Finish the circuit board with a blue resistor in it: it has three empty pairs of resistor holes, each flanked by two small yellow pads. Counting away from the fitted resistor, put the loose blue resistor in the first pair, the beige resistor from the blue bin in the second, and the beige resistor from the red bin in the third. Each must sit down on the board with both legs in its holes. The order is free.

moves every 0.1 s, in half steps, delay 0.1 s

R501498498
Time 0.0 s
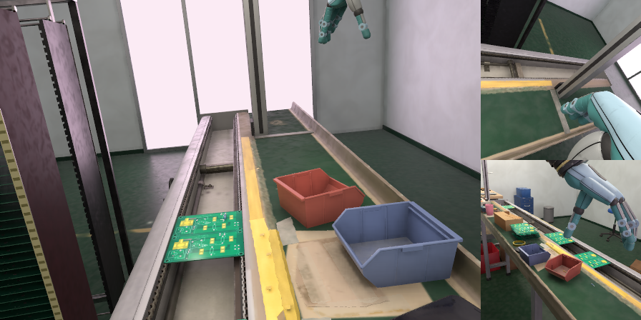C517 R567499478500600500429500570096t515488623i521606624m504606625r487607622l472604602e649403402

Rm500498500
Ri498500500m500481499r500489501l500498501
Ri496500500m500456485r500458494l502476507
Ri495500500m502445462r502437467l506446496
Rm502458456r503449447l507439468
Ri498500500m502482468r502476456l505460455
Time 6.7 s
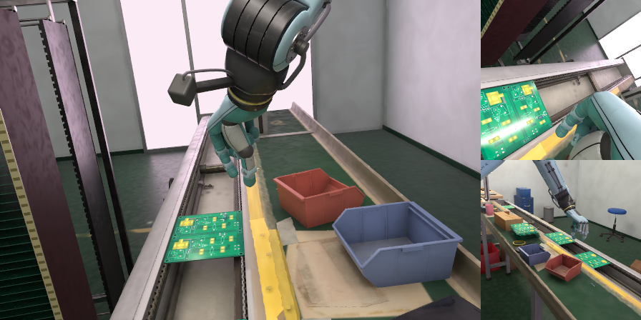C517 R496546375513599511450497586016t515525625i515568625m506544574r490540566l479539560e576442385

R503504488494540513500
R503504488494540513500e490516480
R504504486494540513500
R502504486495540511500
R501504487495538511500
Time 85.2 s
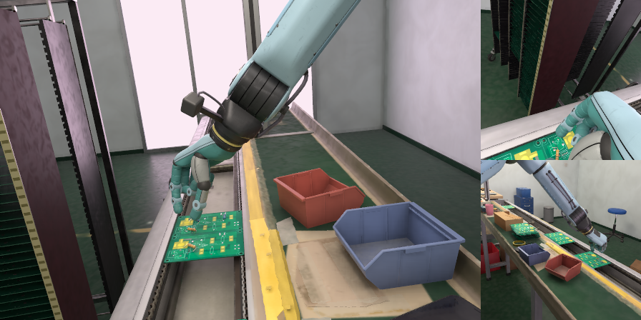C517 R472563385476594476429500570016t515525625i515569626m506543574r490540566l479539559e574451365

Rt500497500i500504500
Rt500487502i500512501
Rt500477502i499525501
Rt501473500i500527499
Rt501476497i501523497
Rt500484497i501512497
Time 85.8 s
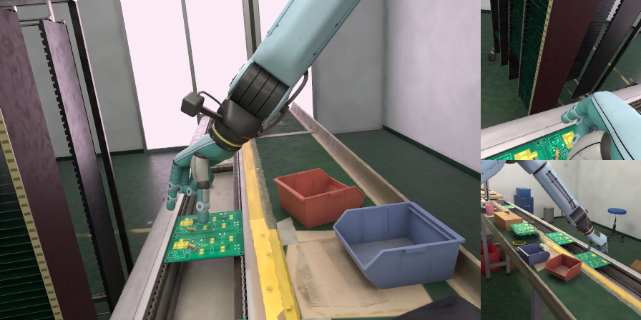C517 R472563385476594476429500570055t515500626i514596626m506543574r490540566l479539559e574451365

hold
hold
R502484501t500502500i500499500
R502470501t500506501i500495501
R502458501t500509501i500492501
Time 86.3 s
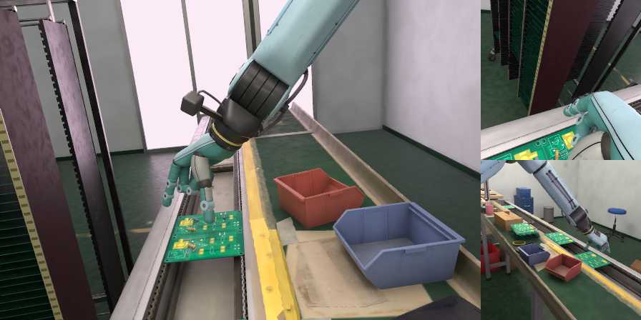C517 R472562386476594476429500570069t515490623i515604624m506543574r490540566l479539559e574450365

R503458499t500510501i500490501e513468539
R503468499t500510500i500490500e510478527
Rt500509496i500490494e505488513
Rt500510489i500490488
Rt500511484i500490485
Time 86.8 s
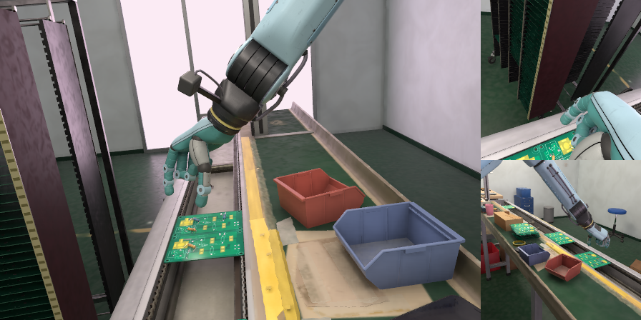C517 R472556385476594476429500570045t515505623i515587622m506543574r490540566l479539559e576445372

Rt501509486i501491488
Rt501508492i501491494
Rt501504497i501496498
Rt500504499i500497500
Rt500503499i500499499
Rt500504499i501495498m500500499
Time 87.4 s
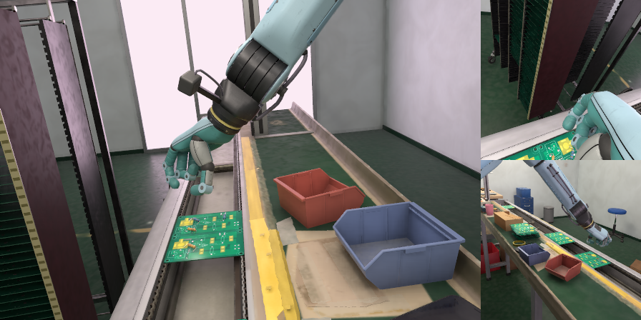C517 R472556386476594476429500570025t516519607i516574608m506543574r490540566l479539559e576445373

Rt500500499i500498500m500501500
Rt500499500
R502498501t500504499i500496499m500500499r500500499l500500499
R502500505504498500500t500499501i500501500m500500501r500500501l501500500
R504502511508496497500t500500501i500501500
R508506517512496497500t500500501m500500501r500500501l500500501
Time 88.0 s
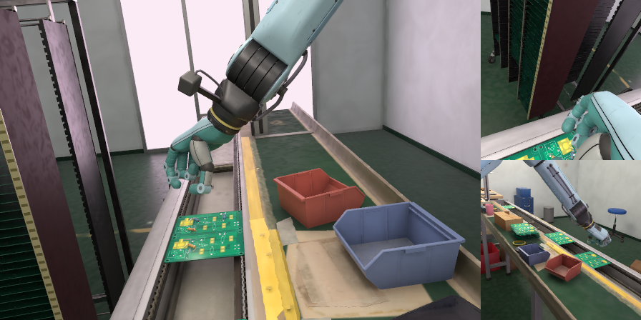C517 R472556386476594476429500570019t516522606i517569607m506544573r490540565l479539559e576445372

R510506522515494496500e498504499
R511508525520492496500e497506497
R511508534522492495500e496506500
R512510536527490495500e495508497
R512510541529488494500e494508495
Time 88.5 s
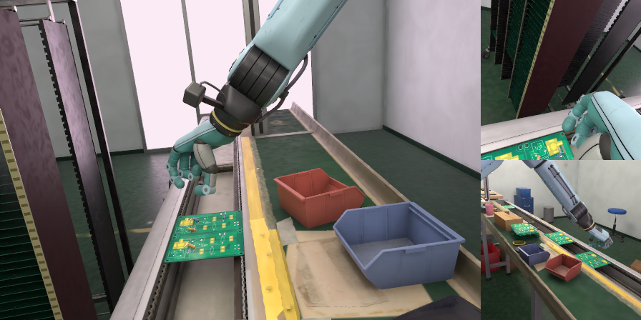C517 R473559391480597486425494566020t516522607i517571607m506544574r490540566l478539560e575446372

R510508544533486495500e494510495
R509506548536484494500e494510495
R506504549539482496500e491514496
R503500550542480495500
R500498548544476496500
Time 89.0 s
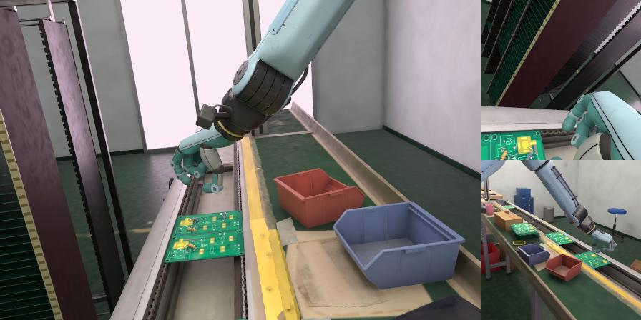C517 R475561401484598508419482555020t516522607i517571607m506544574r490540566l478539560e574448371

R498494547544474496500
R495492544546472497500e493514492
R491490538547468499500e492516490
R487490529547464499500e490518489
R483488523546462501500e491518491
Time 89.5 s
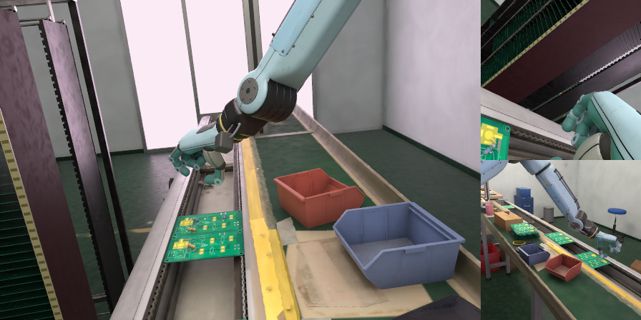C517 R474560412482591536410470531020t516522607i517571607m506544574r490540566l478539560e572451370

R483490514544458500500e490518493
R482492505542454500500e491518491
R481496493540450499500e491518491
R482500483538448498500e491520491
R484506473535446496500e492518494
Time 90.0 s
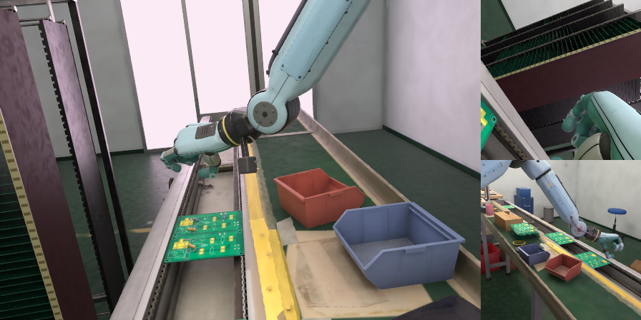C517 R469558416468576556406467491020t516522607i517571607m506544574r490540566l478539560e570454368

R486510463531444495500e491518496
R490512456527442495500e491516500
R491516447520442494500e491514505
R493516444515442491500e491512511
R492514441510442492500e492506518
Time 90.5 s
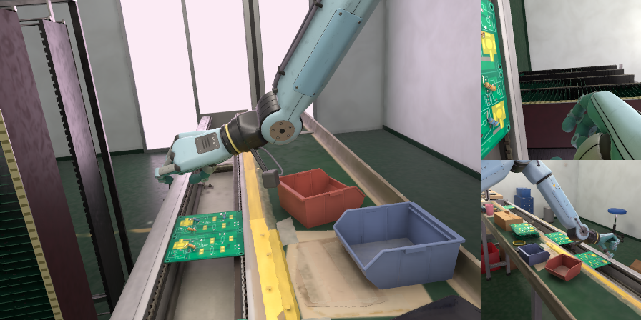C517 R465560408447565554418476448020t516522607i517571607m506544574r490540566l478539560e568458366

R492508441507444490500e491504524
R492504441502446490500e493500530
R494498447501448489500e493500534
R498494453501450489500
R501492459501452489500
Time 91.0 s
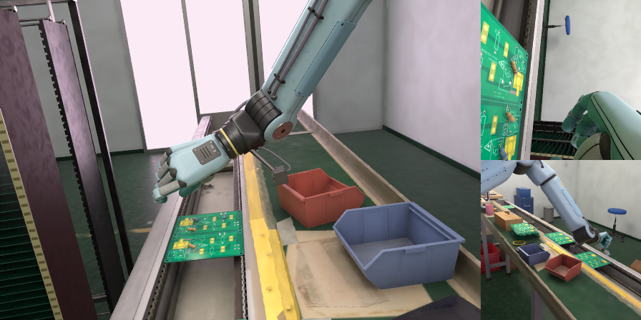C517 R463562395434567534443484419020t516522607i517571607m506544574r490540566l478539560e567459371

R505490465501456489500
R509492471501460487500
R514492480501462487500e497496536
R517494486504466486500e497496536
R519496493504468486500e497496534
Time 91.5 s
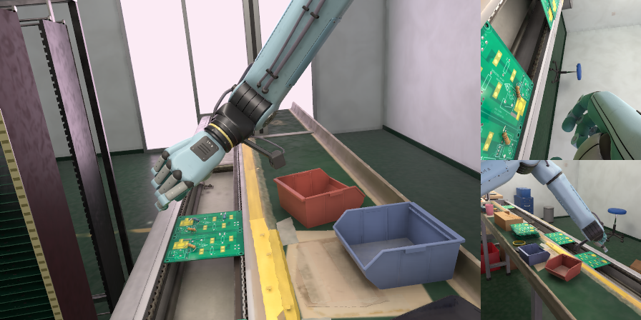C517 R463561387432572513470489405020t516522607i517571607m506544574r490540566l478539560e566459378

R519496498506472487500e497498530
R521498503506474487500e500498524
R520496505506478487500e498500523
R519496507505480489500e500498520
R516496508507484490500e501498518
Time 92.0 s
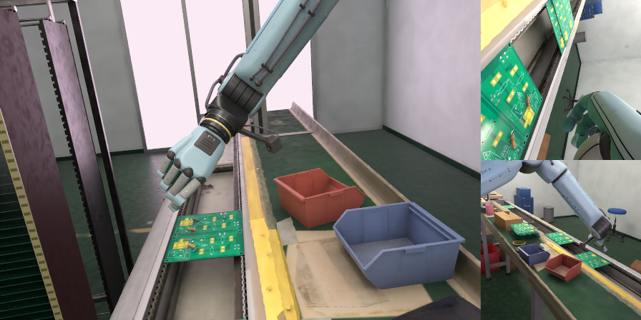C517 R467561386437578503490495401020t516522607i517571607m506544574r490540566l478539560e565458384

R515498507506486492500e500500515
R514498509505490494500e499500511
R511496505503492495500e501498507
R507496503e499500506
hold
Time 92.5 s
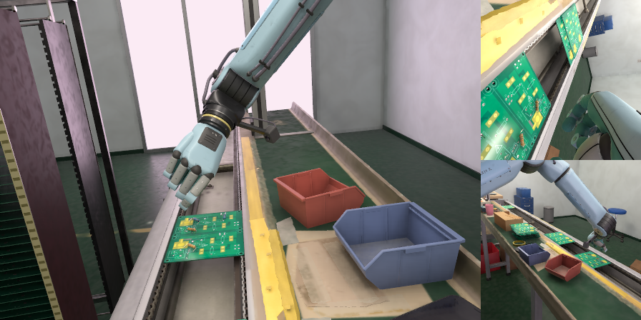C517 R470561388442581500499499400020t516522607i517571607m506544574r490540566l478539560e565458387

hold
hold
R504500502499492502500
R504502502498486504500
R504506502497476507500
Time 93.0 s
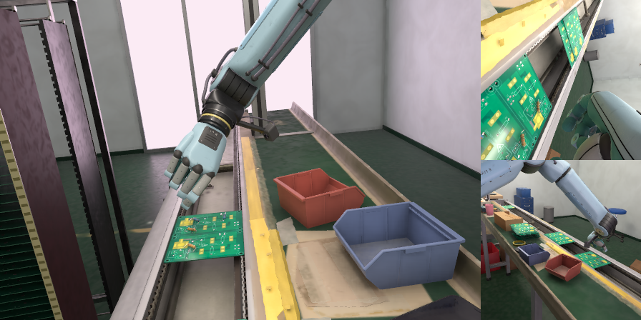C517 R471562388442582498502499400020t516522607i517571607m506544574r490540566l478539560e565458388

R504508502495470511500
R504512502492464512500
R504512502491460514500
R504514502491460514500
R504512502491458514500
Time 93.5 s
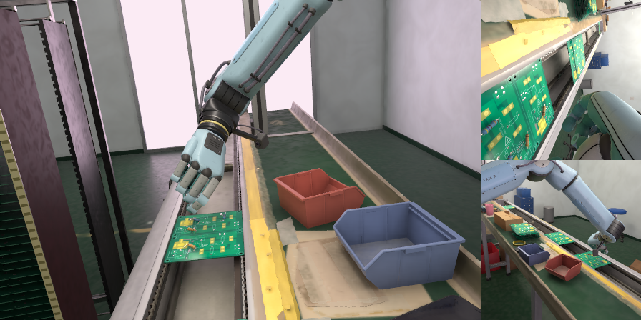C517 R471564387439577480526496403020t516522607i517571607m506544574r490540566l478539560e562464394

R504512502491458514500
R501514503491458514500
R501514503491458514500
R501514503491460516500
R502512501491460516500
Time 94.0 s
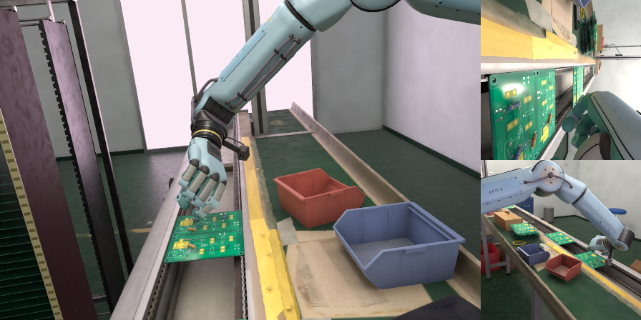C517 R471567387441569458554495416020t516522607i517571607m506544574r490540566l478539560e558476401

R502512501491460514500
R500512500493458515500
R500514500493458515500
R499514502491460514500
R501516503492464512500
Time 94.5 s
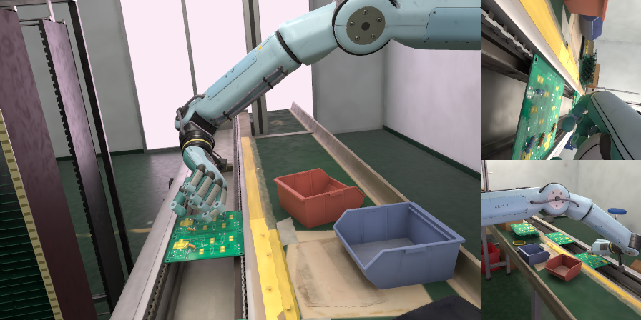C517 R471570387450560437577497436020t516522607i517571607m506544574r490540566l478539560e554493407

R500516500493472510500
R503516499497480507500
R503516499497488505500
R503514499
R502512501
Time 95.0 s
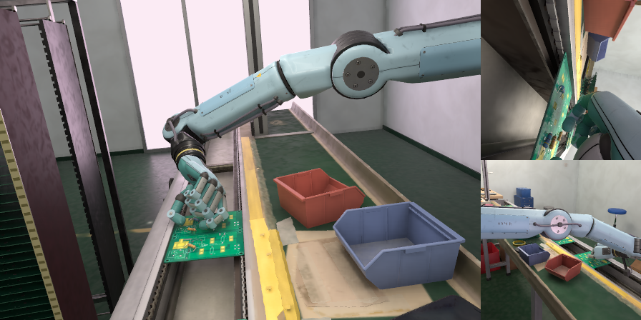C517 R471574386459555427587500451020t516522607i517571607m506544574r490540566l478539560e554512412

hold
R502502501
hold
Rt502499500
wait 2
Rt502503500i500497500
Rt502504500i500495500
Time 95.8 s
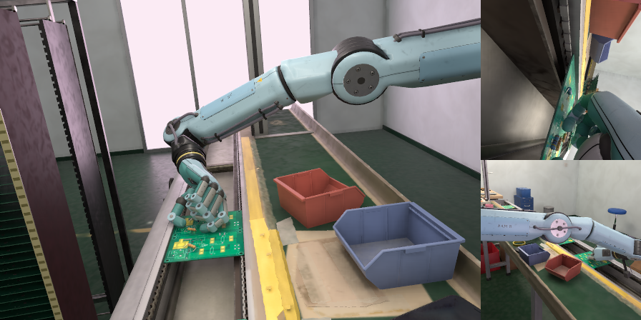C517 R471575387458554427587501451020t515523606i517571607m506544574r490540566l478539560e554515413

Rt502504500
Ri501495500
Rt502503500i501495500
Ri501495500
Rt501503500i500495500
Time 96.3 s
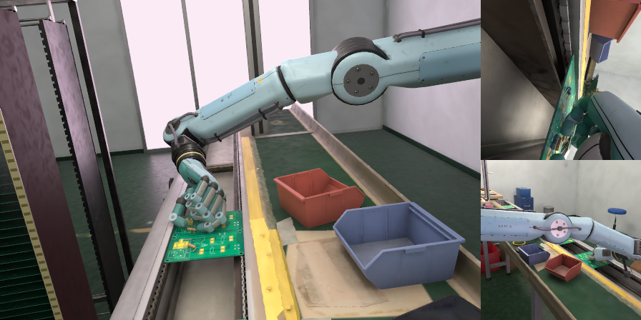C517 R471575387459554427587500451012t516527606i518564608m506544574r490540566l478539560e554515413

Rt501503500i500495500
Rt501504500i500495500
Rt501504500i501495500
R501500498i501497500
Rt501501498i501497498m500500499r500500499l501500499
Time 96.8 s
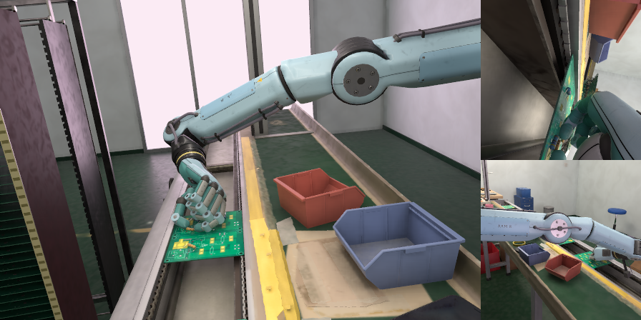C517 R471575387459554427587500451007t517530607i518560608m506544574r490540566l478539560e554515413

Rt501504497i501495497m500500497r500500497l501500497
Rt501506496i501493496
Rt501506497m500500497r500500497
Rm500500497r500500497l500500497
Rm500500497
